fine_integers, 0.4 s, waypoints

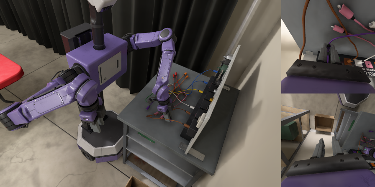R 383 -358 1073, 14 6 -99, -39 92 0, 27. L 555 25 849, 43 2 -90, -4 100 0, 12. Base. Camera 700 -607 1674, -34 61 -72, 82 56 8
38272,-35794,107316,-5986,29289,419,2693,55490,2478,84948,-476,26993,173,1218,0,0,0

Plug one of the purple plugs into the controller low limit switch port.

38198,-35840,107329,-5984,29284,434,2693,58948,2525,85079,-529,26902,123,45,9,0,-6
